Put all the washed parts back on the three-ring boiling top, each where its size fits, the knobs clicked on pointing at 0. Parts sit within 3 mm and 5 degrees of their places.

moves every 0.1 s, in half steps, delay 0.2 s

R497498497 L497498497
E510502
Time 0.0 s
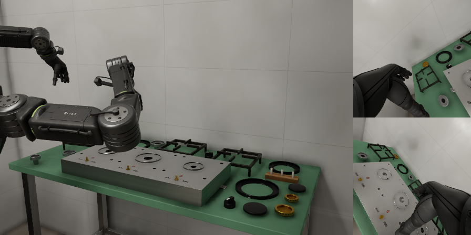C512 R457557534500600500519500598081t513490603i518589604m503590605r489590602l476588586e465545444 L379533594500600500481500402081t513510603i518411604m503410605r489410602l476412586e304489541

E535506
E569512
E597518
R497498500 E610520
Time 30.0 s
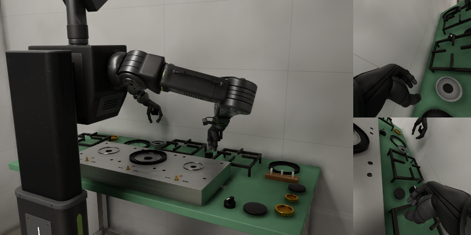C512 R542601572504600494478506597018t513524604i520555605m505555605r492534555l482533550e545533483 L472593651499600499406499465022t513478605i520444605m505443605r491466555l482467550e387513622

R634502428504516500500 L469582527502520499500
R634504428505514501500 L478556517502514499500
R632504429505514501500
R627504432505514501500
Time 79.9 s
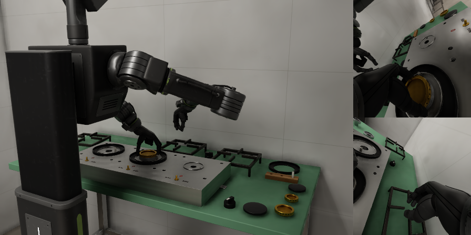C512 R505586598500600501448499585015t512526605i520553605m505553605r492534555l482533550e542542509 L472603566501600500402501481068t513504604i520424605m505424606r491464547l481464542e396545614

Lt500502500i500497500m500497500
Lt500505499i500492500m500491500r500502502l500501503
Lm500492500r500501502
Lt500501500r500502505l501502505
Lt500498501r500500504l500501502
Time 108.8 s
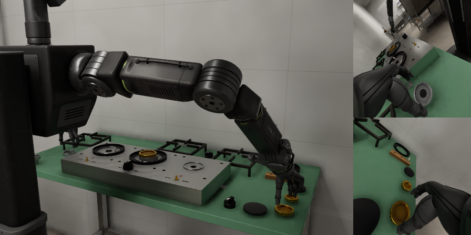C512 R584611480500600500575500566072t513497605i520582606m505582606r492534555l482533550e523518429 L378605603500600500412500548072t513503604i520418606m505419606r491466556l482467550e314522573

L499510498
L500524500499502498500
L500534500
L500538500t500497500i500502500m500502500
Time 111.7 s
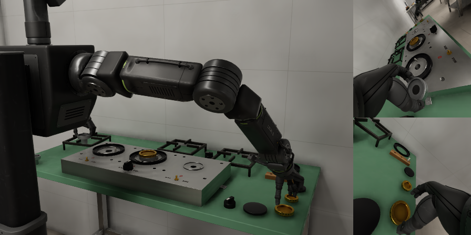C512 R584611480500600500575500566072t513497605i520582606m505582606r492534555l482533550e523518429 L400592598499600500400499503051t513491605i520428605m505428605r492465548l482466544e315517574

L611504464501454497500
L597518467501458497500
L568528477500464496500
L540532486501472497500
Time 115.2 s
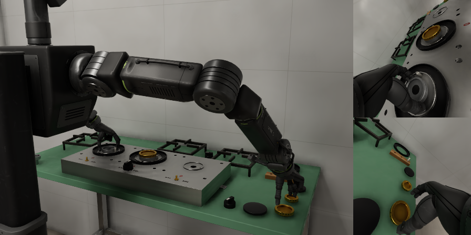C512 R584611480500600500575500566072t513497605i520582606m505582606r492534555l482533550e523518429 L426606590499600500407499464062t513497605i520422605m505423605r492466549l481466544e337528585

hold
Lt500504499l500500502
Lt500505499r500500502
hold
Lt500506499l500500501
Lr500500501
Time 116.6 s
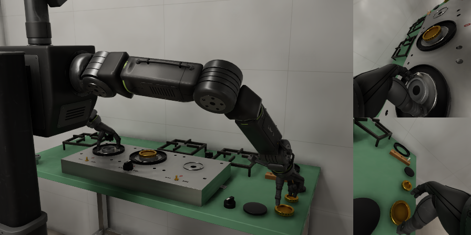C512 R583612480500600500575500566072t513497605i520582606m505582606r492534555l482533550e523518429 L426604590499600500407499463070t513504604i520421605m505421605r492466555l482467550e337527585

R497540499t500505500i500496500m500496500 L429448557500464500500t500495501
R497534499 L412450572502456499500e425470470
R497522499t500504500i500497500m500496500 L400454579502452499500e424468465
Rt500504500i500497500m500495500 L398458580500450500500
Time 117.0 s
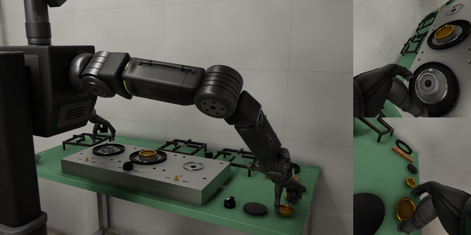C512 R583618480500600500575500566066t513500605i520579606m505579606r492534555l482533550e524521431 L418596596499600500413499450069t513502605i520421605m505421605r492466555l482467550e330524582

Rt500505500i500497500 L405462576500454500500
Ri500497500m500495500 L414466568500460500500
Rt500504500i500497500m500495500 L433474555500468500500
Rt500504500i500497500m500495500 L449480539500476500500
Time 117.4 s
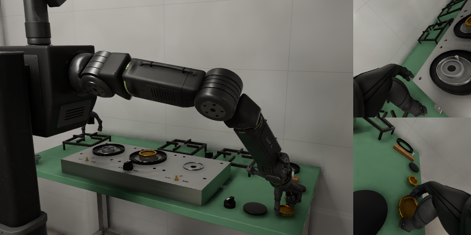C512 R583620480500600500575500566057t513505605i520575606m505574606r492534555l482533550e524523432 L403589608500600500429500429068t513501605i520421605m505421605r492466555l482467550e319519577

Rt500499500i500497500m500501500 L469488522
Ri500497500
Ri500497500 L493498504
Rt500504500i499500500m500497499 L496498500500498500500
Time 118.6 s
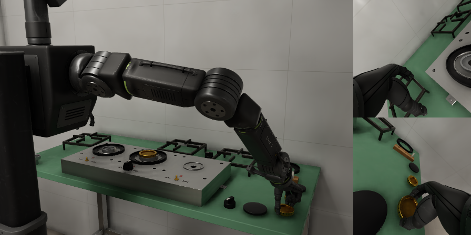C512 R583619480500600500575500567051t513508605i520571605m505572605r492534552l482534546e524523432 L395587615500600499440499420068t513501605i520421605m505421605r492466555l482467550e313518573

R448428586500482500500r500500498l500500498
R435442607500480500500
R426458619500478500500
R420470625502478499500r500501498l500501499
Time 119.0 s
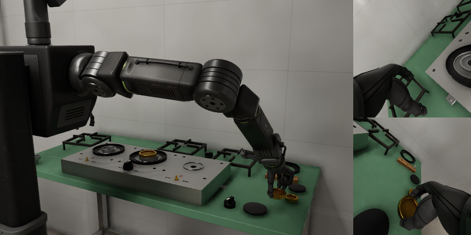C512 R577608490500600500569500572051t513508605i520571605m505572605r492534550l482534544e523518429 L395586615500600500440500420068t513501605i520421605m505421605r492466555l482467550e313518573

R414480623500478500500
R410484624502478499500
R406484621500478500500
R404486618500478500500
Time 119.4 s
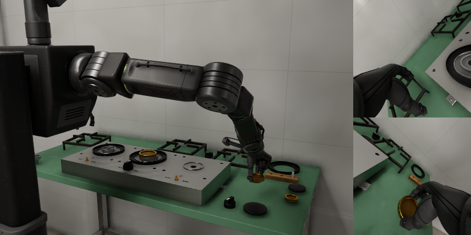C512 R565604509500600500560500580051t513508605i520571605m505572605r492535548l482535543e524519432 L395587615500600499440499420068t513501605i520421605m505421605r492466555l482467550e313518573

R401486617500478500500e516532560
R399486614502478499500
R396486611503478501500r500501499
R391486607503478501500
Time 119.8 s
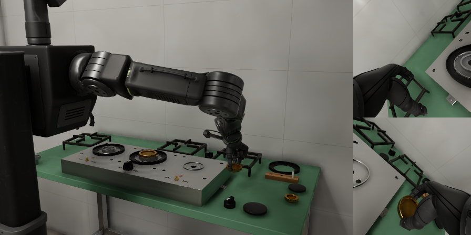C512 R549602528500600499550501587051t513508605i520571605m505572605r492535548l482535543e527525439 L395587615500600500440500420068t513501605i520421605m505421605r492466555l482467550e313518573

R389486603501478502500
R385484601500478500500
R383484597500478500500
R378486593500478500500e496532593
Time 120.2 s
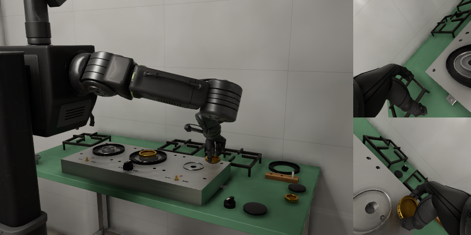C512 R532600545500600500539500592051t513508605i520571605m505572605r492536547l482535543e528530450 L395587615500600499440500420068t513501605i520421605m505421605r492466555l482467550e313518573

R377486587502478499500
R375484584503478501500
R370484579503478501500
R368484576501478502500 L499498498
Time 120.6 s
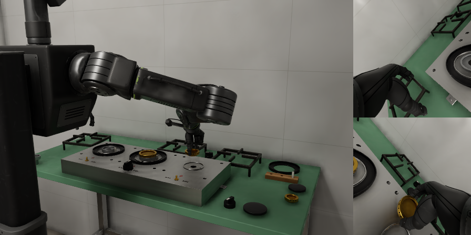C512 R513598560500600500528500596051t513508605i520571605m505572605r492536547l482535543e527536464 L395587615500600500440500420068t513501605i520421605m505421605r492466555l482467550e313518573

R366484572500478500500e469526603
R364486569500478500500e464520606
R363486563500478500500
R361486559500478500500
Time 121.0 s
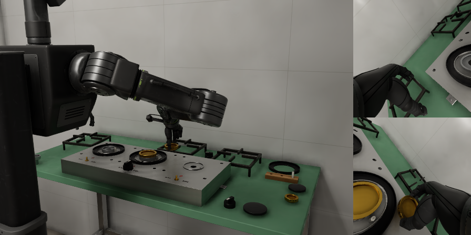C512 R495597570500600500518500598051t513508605i520571605m505572605r492536547l482535543e524541479 L395587615500600499440500420068t513501605i520421605m505421605r492466555l482467550e313518573

R359486551501478502500
R357484548503478501500
R355484545503478501500e434512594
R355484540500478500500e428506592
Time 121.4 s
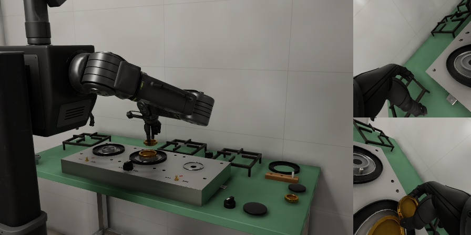C512 R470595581500600500504500600051t513508605i520571605m505572605r492536547l482535543e516544495 L395587615500600499440500420068t513501605i520421605m505421605r492466555l482467550e313518572

R354488536500478500500e422504589
R356492530500478500500e417508580
R364504525501480502500t502523496e417512569
R381516518503482501500
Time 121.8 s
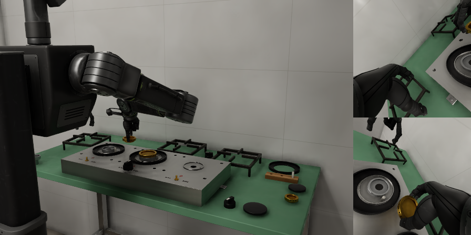C512 R446593587500600499492501600051t513508605i520571605m505572605r492536547l482535543e505546510 L395587615500600499440500420068t513501605i520421605m505421605r492466555l482467550e313518572

R414528511503486501500
R445532504501488502500
R472526500
hold
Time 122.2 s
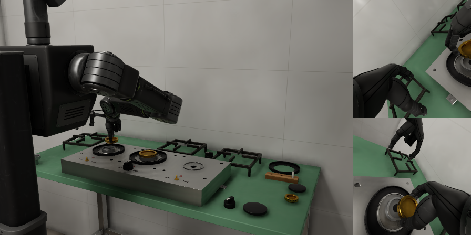C512 R428596590500600500483500598051t513508604i520571605m505572605r492536547l482535543e493548519 L394587615500600499440500420068t513501605i520421605m505421605r492466555l482467550e313518573

hold
hold
hold
hold
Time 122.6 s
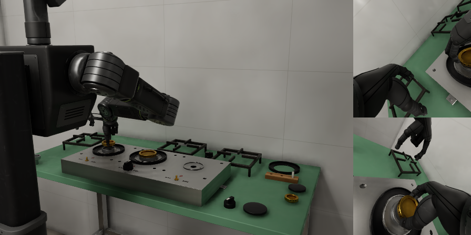C512 R426599591499600500480500598051t513508604i520571605m505572605r492536547l482535543e490550520 L395587615500600499440500420068t513501605i520421605m505421605r492466555l482467550e313518573

hold
hold
R501496495
hold
hold
R502498496
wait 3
R500504496
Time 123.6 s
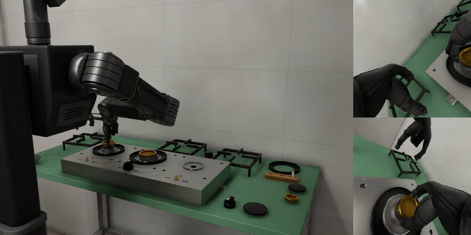C512 R426598590499600500480500598051t513508604i520571605m505572605r492536547l482535543e490550519 L395587615500600499440500420068t513501605i520421605m505421605r492466555l482467550e313518573

R500508496501500497500
R500514496
R500516496
R501518497500500500500
R501516497
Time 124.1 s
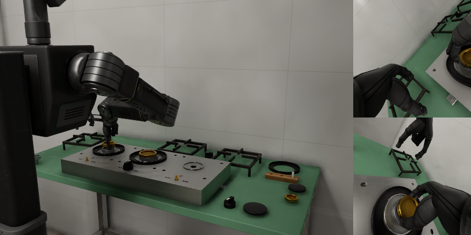C512 R426600590500600500480500598051t513508604i520571605m505572605r492536547l482535543e490551519 L395587615500600499440500420068t513501605i520421605m505421605r492466555l482467550e313518573

hold
hold
hold
R501500497
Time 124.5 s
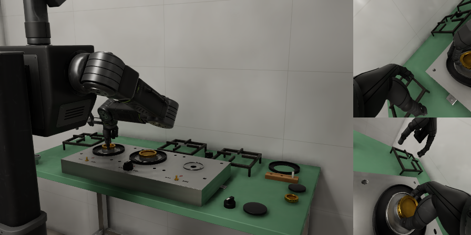C512 R426603590500600500480500598051t513508604i520571605m505572605r492536547l482535543e489552519 L395587615500600499440500420068t513501605i520421605m505421605r492466555l482467550e313518573

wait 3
R502498496
R501498495t500517498i500492499m499490498
Rt500506500i500497500m500497500
Rt500499500i500501500m500501500
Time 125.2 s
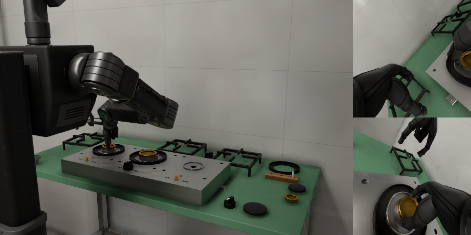C512 R426603590500600500480500598051t513508604i520571605m505572605r492536547l482535543e489552519 L395587615500600499440500420068t513501605i520421605m505421605r492466555l482467550e313518573

Rt500499500i500501500
R501498497t500499500i500502500m500502500
Rt500498500i500502500m500502500
Rt500494500i500505500m500506500r500499501l500500501
Rt500493500i500506500m500506500r500498503l500499503
Rt500495500m500504500r500499505
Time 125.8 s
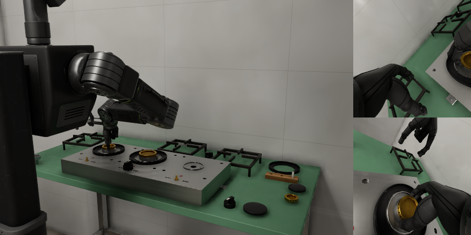C512 R426603590500600500480500598057t513505604i520574605m505574605r492536547l482535543e489552519 L395587615500600499440500420068t513501605i520421605m505421605r492466555l482467550e313518573

Rt500498500r500499503l500498504
Rr500500502
Rt500501500r500500502l501499503
hold
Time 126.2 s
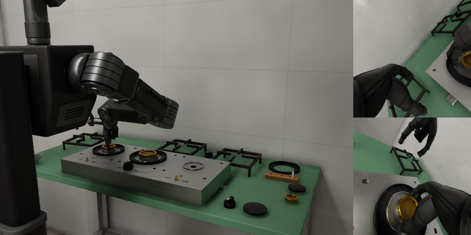C512 R426603590500600500480500598068t513499604i520579605m505579605r492534551l482533547e489552519 L395587615500600499440500420068t513501605i520421605m505421605r492466555l482467550e313518573

hold
R501482497r500500502l500500501
R501466497
R501444497
R501426497r500500501e512462514
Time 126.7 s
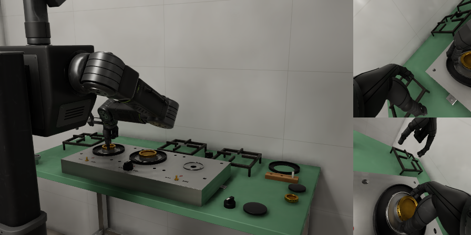C512 R426602590500600500480500598067t513500604i520579605m505579605r492534554l482533549e489552519 L395587615500600499440500420068t513501605i520421605m505421605r492466555l482467550e313518573

R501406497e513454518
R501394497e517432525
R501394497e518422527
R501404497e517416525
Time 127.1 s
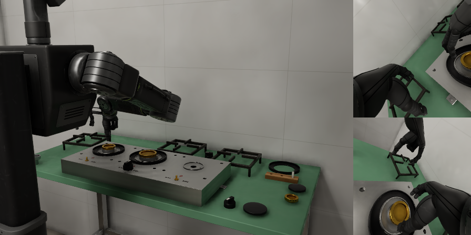C512 R426590590500600500480500598067t513500604i520579605m505579605r492534555l482533550e491547520 L395587615500600499440500420068t513501605i520421605m505421605r492466555l482467550e313518573

R501422497e510424522
R501442497e508440514
R501466497e505460509
R501482497e500482504
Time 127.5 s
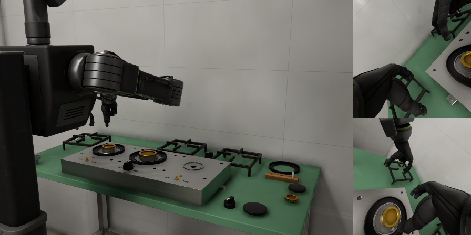C512 R426576590500600500480500598067t513500604i520579605m505579605r492534555l482533550e494535524 L395587615500600499440500420068t513501605i520421605m505421605r492466555l482467550e313518573

hold
hold
hold
hold
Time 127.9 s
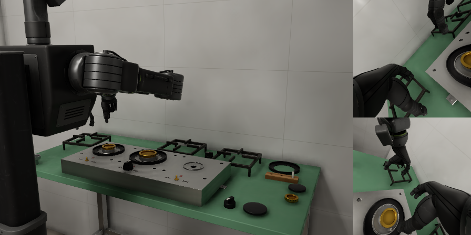C512 R426572590500600500480500598067t513500604i520579605m505579605r492534555l482533550e495530525 L395587615500600499440500420068t513501605i520421605m505421605r492466555l482467550e313518573

R500498496499500503500
R501498495500502507500
R503496494499502514500e508528486
R509492492497504523500e514546476
R518490492496508533500e517564465
R532490491498512540500e523580448
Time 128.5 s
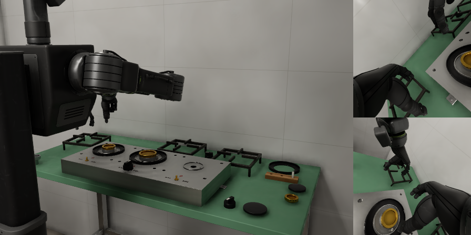C512 R426572590497600499481500598067t513500604i520579605m505579605r492534555l482533550e495531524 L395587615500600499440500420068t513501605i520421605m505421605r492466555l482467550e313518573

R552490491499516547500e526592432
R578496487498522549500e526602413
R610502483499528551500e524608394
R644514473503534549500e523610371
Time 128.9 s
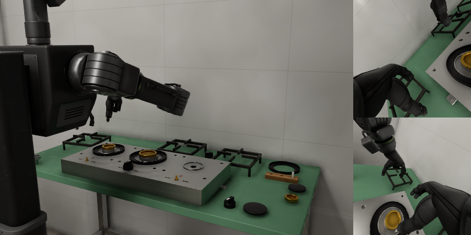C512 R428571589481598498485499599067t513500604i520579605m505579605r492534555l482533550e499543517 L395587615500600499440500420068t513501605i520421605m505421605r492466555l482467550e313518573

R678530457504542544500e521604352
R708544433505548536500e516594331
R732556406503552526500e510578317
R749562375503556512500e504556304
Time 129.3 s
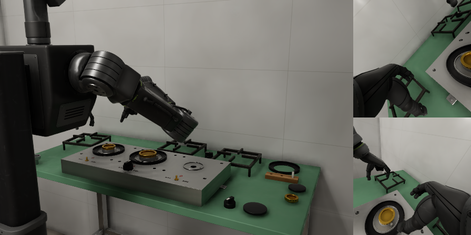C512 R448572586452587504503497600067t513500604i520579605m505579605r492534555l482533550e503560499 L395587615500600499440500420068t513501605i520421605m505421605r492466555l482467550e313518573

R756560343502556499500e500532297
R754552316498554485500e499504295
R741534297492550474500e497478303
R720516285485546467500e495456318
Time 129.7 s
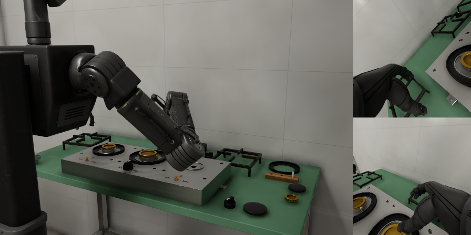C512 R486580571445581521532497595067t513500604i520579605m505579605r492534555l482533550e505571468 L395586615500600499440500420068t513501605i520421605m505421605r492466555l482467550e313518572

R696498283477542465500e493440336
R671484288471542466500e490430355
R646472298467542471500e491426376
R626464310464540474500e490422395
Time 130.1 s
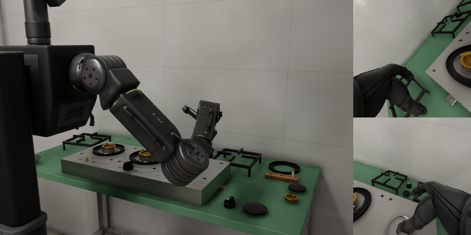C512 R524585540464589529556495583067t513500604i520579605m505579605r492534555l482533550e505566438 L395586615500600499440500420068t513501605i520421605m505421605r492466555l482467550e313518573

R606456323464538477500e490422411
R587448343467536480500e492424426
R571444367470532480500e496428440
R556444389474526483500e498434453
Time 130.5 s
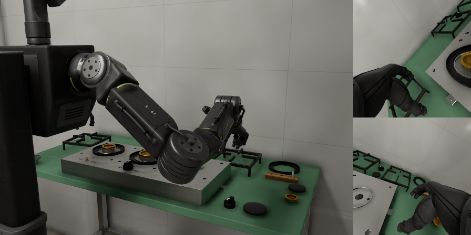C512 R547581509483597519572499569067t513500604i520579605m505579605r492534555l482533550e503555419 L395586615500600499440500420068t513501605i520421605m505421605r492466555l482467550e313518573

R544446412478522485500e501444465
R533454433481518488500e502452476
R523464452485512490500e503462482
R514476469489508493500e503474489
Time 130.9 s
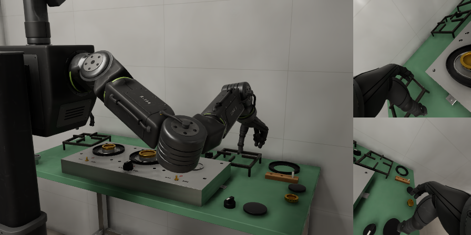C512 R558572490495600507582500557067t513500604i520579605m505579605r492534555l482533550e502544411 L395586615500600499440500420068t513501605i520421605m505421605r492466555l482467550e313518573

R508486482e501488495
Re501494497
R500496496
hold
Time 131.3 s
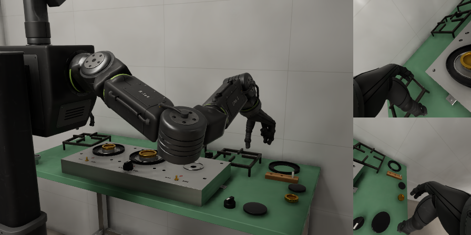C512 R562568483500600500585500552067t513500604i520579605m505579605r492534555l482533550e503540408 L395586615500600499440500420068t513501605i520421605m505421605r492466555l482467550e313518573

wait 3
R497500499
R496500500
hold
hold
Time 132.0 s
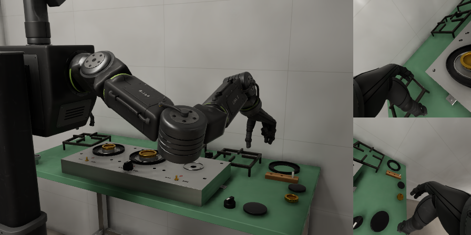C512 R562567483500600500585500552067t513500604i520579605m505579605r492534555l482533550e503539408 L395586615500600499440500420068t513501605i520421605m505421605r492466555l482467550e313518573

R497498499
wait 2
R497516499t500495500i500505500m500505500
R497536499t500490499i500509499m500510500
R499564498i500509499
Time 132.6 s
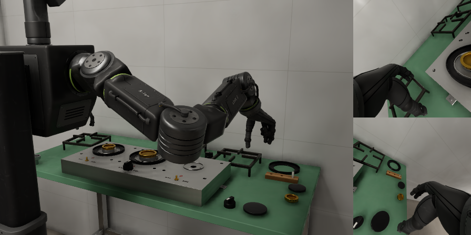C512 R561568483500600500585500552067t513500604i520579605m505579605r492534555l482533550e503539408 L395586615500600499440500420068t513501605i520421605m505421605r492466555l482467550e313518573

R499584498
R499604498e487518498
R497616499e491518501
R496624498502500499500e493518504
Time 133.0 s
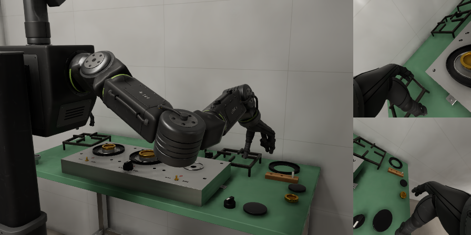C512 R561578483500600499585500552081t513490603i520590604m505589605r492534555l482533550e501541408 L395586615500600499440500420068t513501605i520421605m505421605r492466555l482467550e313518573

R496624498e493524508
R496614498
R497598499
R497576499
